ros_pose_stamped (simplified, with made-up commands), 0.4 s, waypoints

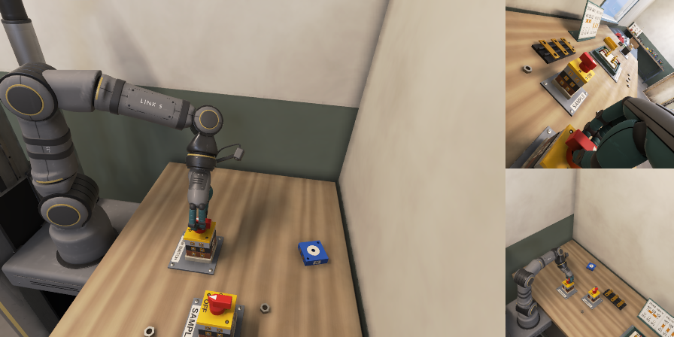R 382 -17 946, 1 -2 -100, 1 -100 2, 8, tips 12 30 104, 18 51 104, 3 52 104. Base. Camera 526 -449 1402, -8 82 -57, 99 13 6
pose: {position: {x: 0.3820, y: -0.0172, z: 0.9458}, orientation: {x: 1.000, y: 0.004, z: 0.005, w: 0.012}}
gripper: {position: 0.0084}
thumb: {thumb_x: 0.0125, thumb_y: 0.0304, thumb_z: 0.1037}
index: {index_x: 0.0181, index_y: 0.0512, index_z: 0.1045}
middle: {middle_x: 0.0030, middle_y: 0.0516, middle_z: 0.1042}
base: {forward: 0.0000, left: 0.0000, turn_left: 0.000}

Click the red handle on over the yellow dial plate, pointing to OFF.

pose: {position: {x: 0.3820, y: -0.0172, z: 0.9318}, orientation: {x: 1.000, y: 0.004, z: 0.003, w: 0.011}}
gripper: {position: 0.0000}
thumb: {thumb_x: 0.0150, thumb_y: 0.0484, thumb_z: 0.0965}
index: {index_x: 0.0173, index_y: 0.0390, index_z: 0.0998}
middle: {middle_x: 0.0033, middle_y: 0.0452, middle_z: 0.1017}
base: {forward: 0.0005, left: 0.0001, turn_left: 0.000}
